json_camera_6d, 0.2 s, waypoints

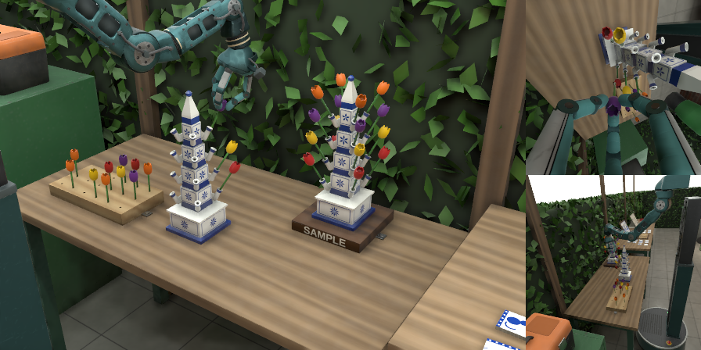R -106 -187 1538, -36 87 33, -91 -26 -31, 18, tips 0 -18 152, 15 9 152, -15 9 153. Base. Camera 836, -1 -89 -45
{"arm": {"position": [-0.106, -0.187, 1.538], "rotation": [0.187, 0.414, -0.891, -0.914, -0.258, -0.312], "gripper": 0.018, "thumb": [0.000, -0.018, 0.152], "index": [0.015, 0.009, 0.152], "middle": [-0.015, 0.009, 0.153]}, "base": [0.000, 0.000, 0.000]}

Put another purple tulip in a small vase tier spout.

{"arm": {"position": [-0.077, -0.184, 1.488], "rotation": [0.145, 0.428, -0.892, -0.906, -0.305, -0.294], "gripper": 0.004, "thumb": [0.000, -0.009, 0.149], "index": [0.004, 0.002, 0.147], "middle": [-0.004, 0.002, 0.147]}, "base": [0.000, 0.000, 0.000]}
